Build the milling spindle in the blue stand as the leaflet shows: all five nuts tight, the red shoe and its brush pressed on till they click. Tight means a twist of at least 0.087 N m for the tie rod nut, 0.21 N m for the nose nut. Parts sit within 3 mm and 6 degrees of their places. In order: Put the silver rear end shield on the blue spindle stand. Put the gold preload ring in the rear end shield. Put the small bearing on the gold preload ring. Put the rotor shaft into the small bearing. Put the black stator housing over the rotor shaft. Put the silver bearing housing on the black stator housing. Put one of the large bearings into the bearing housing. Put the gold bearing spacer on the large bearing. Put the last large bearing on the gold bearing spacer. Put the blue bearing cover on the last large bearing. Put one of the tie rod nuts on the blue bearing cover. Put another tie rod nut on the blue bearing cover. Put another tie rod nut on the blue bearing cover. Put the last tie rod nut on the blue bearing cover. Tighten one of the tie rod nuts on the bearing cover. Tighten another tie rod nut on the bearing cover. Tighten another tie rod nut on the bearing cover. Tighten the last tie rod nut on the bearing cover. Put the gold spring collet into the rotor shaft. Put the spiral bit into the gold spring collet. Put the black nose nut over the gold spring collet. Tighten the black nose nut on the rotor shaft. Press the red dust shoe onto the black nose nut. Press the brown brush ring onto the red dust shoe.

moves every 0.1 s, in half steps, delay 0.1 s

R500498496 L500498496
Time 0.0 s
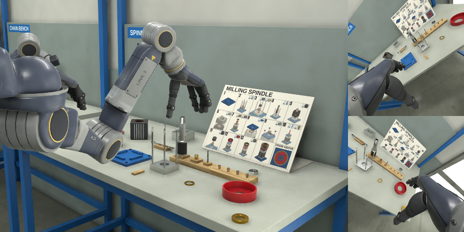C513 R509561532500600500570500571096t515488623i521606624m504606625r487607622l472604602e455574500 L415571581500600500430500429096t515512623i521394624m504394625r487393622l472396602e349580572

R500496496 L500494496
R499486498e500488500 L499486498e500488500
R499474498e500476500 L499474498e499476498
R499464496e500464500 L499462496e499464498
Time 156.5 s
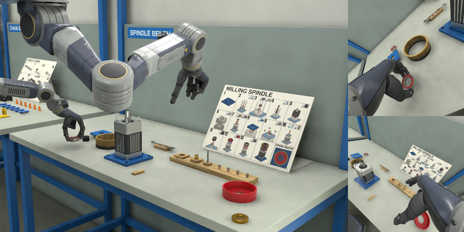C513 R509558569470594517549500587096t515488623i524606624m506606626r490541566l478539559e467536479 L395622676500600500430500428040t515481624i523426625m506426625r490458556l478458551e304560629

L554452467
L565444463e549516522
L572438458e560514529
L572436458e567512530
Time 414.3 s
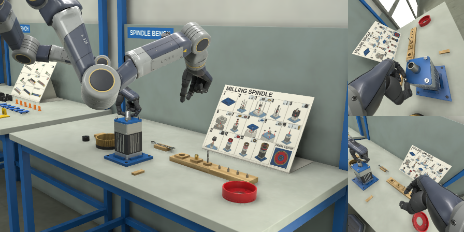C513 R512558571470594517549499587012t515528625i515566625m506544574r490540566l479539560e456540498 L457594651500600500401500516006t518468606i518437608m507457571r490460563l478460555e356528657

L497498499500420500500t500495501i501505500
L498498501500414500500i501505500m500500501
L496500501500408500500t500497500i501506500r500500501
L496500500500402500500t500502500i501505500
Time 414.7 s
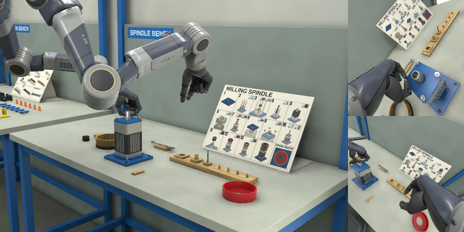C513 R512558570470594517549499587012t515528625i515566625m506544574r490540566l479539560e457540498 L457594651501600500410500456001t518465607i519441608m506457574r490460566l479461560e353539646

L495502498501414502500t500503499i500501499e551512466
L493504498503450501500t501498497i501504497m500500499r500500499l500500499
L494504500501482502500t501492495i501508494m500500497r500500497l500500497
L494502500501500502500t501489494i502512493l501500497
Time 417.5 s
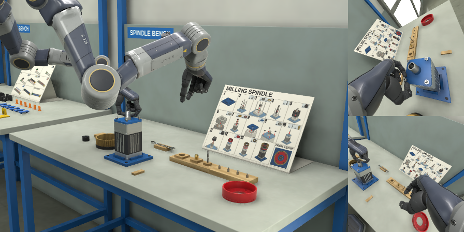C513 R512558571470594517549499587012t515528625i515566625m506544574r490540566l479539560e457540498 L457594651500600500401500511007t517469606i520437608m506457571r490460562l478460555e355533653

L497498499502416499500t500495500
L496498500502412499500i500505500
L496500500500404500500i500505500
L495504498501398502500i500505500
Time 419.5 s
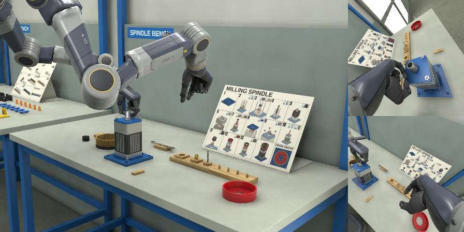C513 R512558570471594517549499587012t515528625i515566625m506544574r490540566l479539560e456540499 L457594651500600501411499545000t518464606i521444608m506455564r490458557l478458552e359530654

L498504501498576501500t501495498i500506497m500499500
L498502501497540499500t500501500i501500500m500500501r500500501l500500501
Lt500502500i500498500l500500501
L498500501502498499500t500503500i500497500
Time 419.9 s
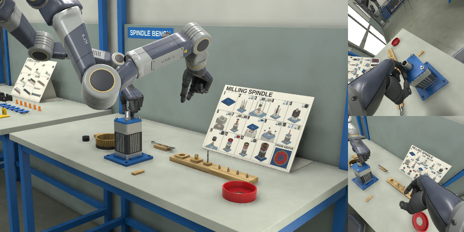C513 R512558570470594517549499587012t515528625i515566625m506544574r490540566l479539560e456540499 L458594651500600500438500578000t518464605i521444608m506455564r490458557l478458552e372525654

L496498501502480499500t500505502i500496500
L496496501500458500500t500503500
L494498500500438500500t500501500i499497500m500501504r500502503l501502502e442524505
L493500498500424500500m500500506r500502504l500501503e436536490
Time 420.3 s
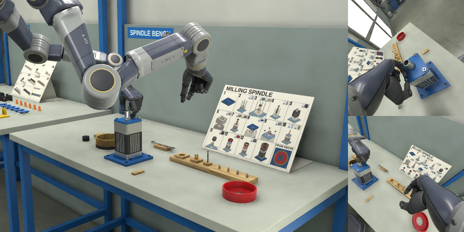C513 R512558571470594517549500587012t515528625i515566625m506544574r490540566l479539560e456540499 L458594652499600501422499563006t518468606i521440607m506455565r490458558l478458552e367527654

L495498498499418498500i497498500m500500506r500500504l501502505
L497496499499418498500t500501500m500500506r500500504
L497498499499420498500l501501504e474538465
L497500499500418500500t500496500i500505500r500501504
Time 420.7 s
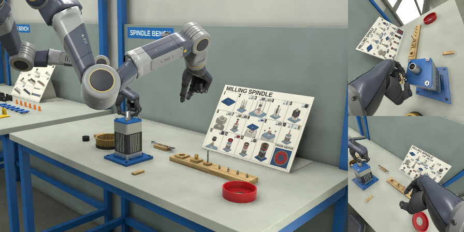C513 R512558570470594517549499587012t515528625i515566625m506544574r490540566l479539560e456540498 L457594651500600500400500500007t518469606i518437608m506456573r490459564l479461558e353537649

L496500500500412500500i500505500m500500501
L496500500500406500500
L496500500500400500500i500505500
L495500498503408501500t500499500i499500500e550508468
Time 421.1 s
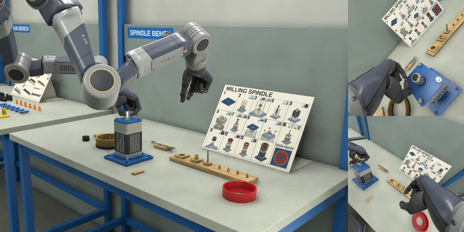C513 R512558570470594517549499587012t515528625i515566625m506544574r490540566l479539560e457540498 L457594651501600499423500436000t518465606i518442608m506456574r490460566l479461559e356545636

L495502498503442501500t500502500i500501500
L494504500501476502500t500498498i501505497m500500499r500500498l500500499
L494504502501498502500t500497498i501506497m500500497r500500497l500500497
L494502500501514502500t500499499i500503498
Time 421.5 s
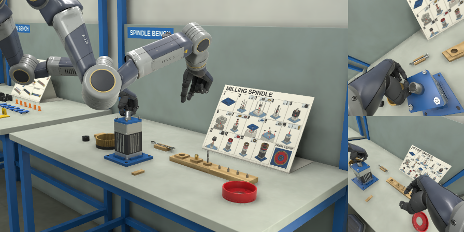C513 R512558570470594517549499587012t515528625i515566625m506544574r490540566l479539560e457540499 L457594651501600500442501419000t518465605i519443607m507456573r490460565l479461558e361545635

L494502500501534502500t501497499i501505498m500500497r500500497
L496502500500556500500t501496498m500500497l500499498
L496502500498580501500t500495498i501506498m500500497r500499498e462486536
L497502499501594502500t500494497r500499498
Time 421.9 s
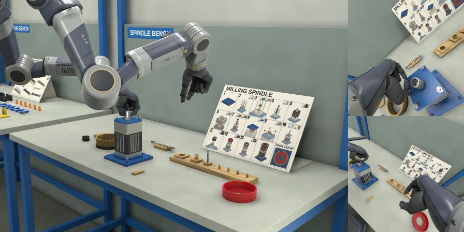C513 R512558570470594517549499587012t515528625i515566625m506544574r490540566l479539560e456540499 L457594651500600500415500448000t518465606i519443607m507456569r490460562l478460555e355544639

L496502500500592500500i501507497m500500498l501499499
L496502500500586500500t501493497r500499498
L496504501500582500500i502508496m500500498l500499498
L496504501500580500500t502492496i502509496r499499498
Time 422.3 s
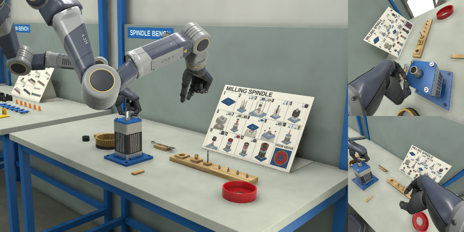C513 R512558571470594517549499587012t515528625i515566625m506544574r490540566l479539560e456540499 L457594651500600501400500503000t517465606i519443607m507456567r490458560l479459554e353538648

L496502501500582500500
L498502501500588500500t502491495i501510495m500499499r500500498
L498502501498592501500t502491496i501509496m500499499r500500499l500500499
L498502501497570499500t501496498i500504498
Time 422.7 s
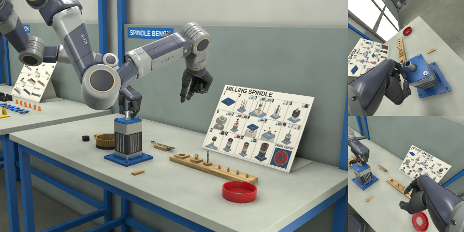C513 R512558570471594517549499587012t515528625i515566625m506544574r490540566l479539560e456540498 L457594651500600501421499561000t517464605i519444607m507456566r490458558l478459553e363530654

L498500501499536498500t500501500i501500500m500501501r500500501l500500501
Lt500502500i500498500m500501501l500500501
L496498501500498500500t499503500i500496500
L496498501500476500500t500504500
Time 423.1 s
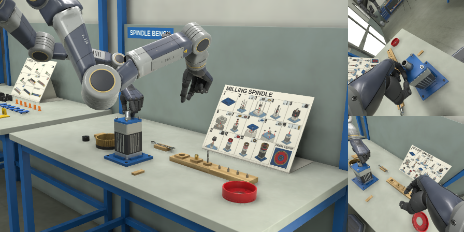C513 R512558570470594517549499587012t515528625i515566625m506544574r490540566l479539560e456540499 L458594651500600500437500578002t517466605i520442607m507456566r490458559l478459553e372526654

L496498500500454500500t500502500i500497500e453518505
L494498500500436500500i499497500m500500503r500500502l500500501
L493498498499424498500t500500501m500500505r500501504l500500502e436540483
L495498498499416498500m500500506r500501505l501502503
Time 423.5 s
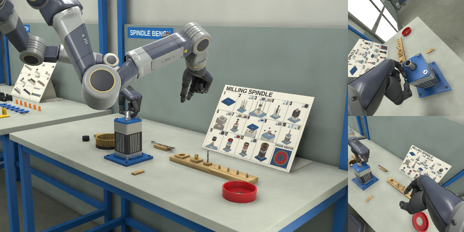C513 R512558571470594517549499587012t515528625i515566625m506544574r490540566l479539560e456540498 L457594652500600500410499543006t517468605i519438607m507456569r490458561l478459554e359532653

L497498499500416500500i499500500m500500505r500501504l501502504
L497498499500418500500r500501504l501502504e477540462
L497498499500416500500t500495500i500504500
L497498499500412500500i500505500
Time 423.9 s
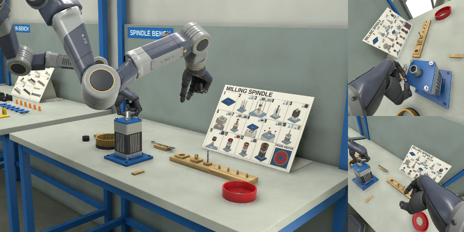C513 R512558571470594517549499587012t515528625i515566625m506544574r490540566l479539560e457540498 L457594651500600500402500482005t517467606i518438608m507456573r490460566l479461559e353541644

L497500499502408499500
L495504498502400499500i500505500e541520455
L494504500502408499500t501504500i501505500m499500501
L496502500501446502500t501501499i501503498r500500499
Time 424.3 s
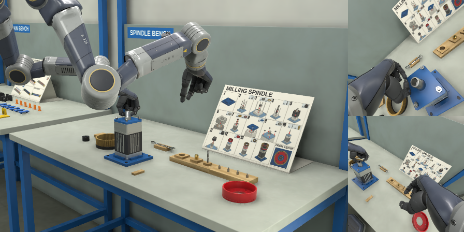C513 R512558570471594517549499587012t515528625i515566625m506544574r490540566l479539560e457540498 L457594651502600500436501423000t517465606i518443608m507457574r490460566l479461559e359546634

L496502500501482502500t501495497i501506496m500500498r500500497l500499498
Lt501489494i502510493m500500497l501500497
L493502498501500502500m500500497r500500497l501499497
L493502498501512502500t501488494i502512494m500500497r500500497l501499498
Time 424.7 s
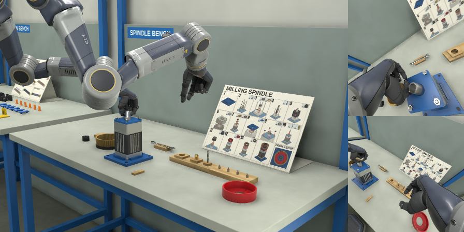C513 R512558571470594517549499587012t515528625i515566625m506544574r490540566l479539560e456540498 L457594651501600501443501418000t518465606i519443607m506456571r490460563l479461557e361546634

L494504500499548503500m500500497r500500497l500500498
L496504500499582503500m500500497r500500497l500500498e457494527
L496504500501594502500m500500497r500500497l500500498
L496504501500594500500
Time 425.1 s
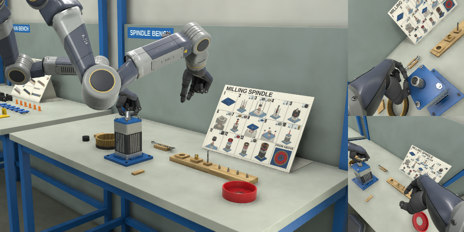C513 R512558570470594517549499587012t515528625i515566625m506544574r490540566l479539560e456540498 L457594651500600501410500456000t516464606i521444608m506456568r490460560l479460554e354544639

L496504501500590500500t503489494i500511493m500500497r500499497l500499498
L496504501501586502500
L496504501501582502500m500500497l500499498
L497504503500582500500
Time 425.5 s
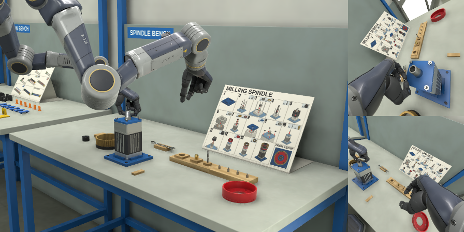C513 R512558570470594517549499587012t515528625i515566625m506544574r490540566l479539560e457540498 L457594651500600501402500519000t517465606i519444608m506456565r490459557l478459552e355535651

L497504503500586500500m500499498r499499499l500499499
L497506503500592500500
L499504503498582501500t501493497i501507497r500499500
L499502503497550499500t500499500i500501500m500501501r501501500
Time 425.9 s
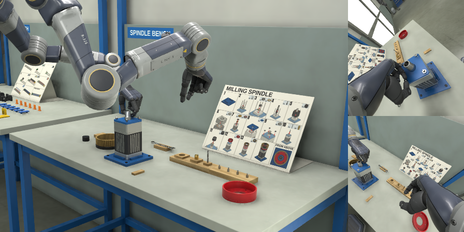C513 R512558570471594517549499587012t515528625i515566625m506544574r490540566l479539560e457540499 L457594651500600501432499573000t517465605i519444607m506455563r490458556l478458551e370527653

L499502503499520498500t500501500i500499500l500501500
L499500503499502498500t500503501i500497500
L496498501500486500500t499505500i499496500
L496496500500464500500e463512505
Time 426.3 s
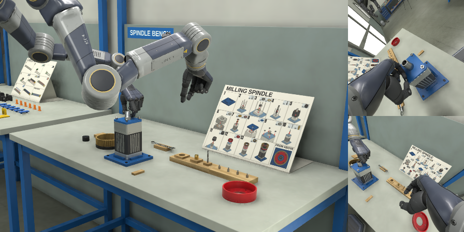C513 R512558571470594517549500587012t515528625i515566625m506544574r490540566l479539560e457540498 L458594652500600501434500576004t517467606i518441608m506457564r491460556l478459551e371527653

L494496500500444500500t500501500i500497500m500500502r500500502l501500501
L493498498500426500500m500500506r499499504l501501503e438538487
L495500498499416498500i500498500m500500506r499500505l501501506
L497498499499414498500m500500506l500501505e452542469
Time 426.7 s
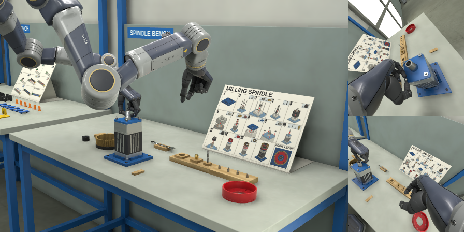C513 R512558570470594517549499587012t515528625i515566625m506544574r490540566l479539560e456540498 L457594652500600501406499533006t517468606i518438608m506457569r490459560l479460554e357534651

L497498499499416498500m500500505
L497498499500414500500t500495500i500505500m500500504r500500505l500501504
L496498500500412500500i500505500
L496500500500408500500i500505500
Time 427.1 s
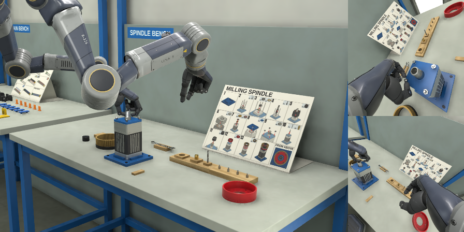C513 R512558571470594517549499587012t515528625i515566625m506544574r490540566l479539560e457540498 L457594651500600500405500470001t517465606i518441608m506457574r490460565l478461559e353543641

L495500498500402500500i501505500r500500501
L495500498501406502500t500502500i501505500
L496504500503438501500t501501499i501503498l500500499e541496489
L496506500503474501500t501496497i501507495m500500498r500500497l501499498
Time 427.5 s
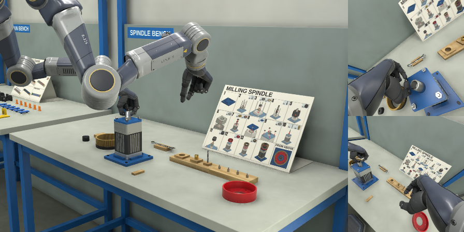C513 R512558570470594517549499587012t515528625i515566625m506544574r490540566l479539560e457540498 L457593651501600500437501422000t517465606i519443609m506457574r490460566l478461560e359547633

L493506498501496502500t502490494i502510493m500500497l501500497
L493504498499510503500t501489494m500500497r500500497l501499497
L493502498499532503500t501488494i502512494m500500497r500500497
L496502500501556502500m500500497r500500497l501500497
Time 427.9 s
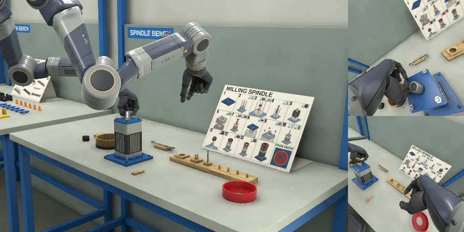C513 R512558570470594517549499587012t515528625i515566625m506544574r490540566l479539560e456540499 L457594651501600500434501425000t517465606i520443607m506457571r490460563l479460557e359546634

L496504500501578502500m500500497r500500497l500500498
L496504500500592500500m500500497r500500497l500500498e469478548
L496504501500594500500m500500497r500499497l500500498
L496504501500588500500
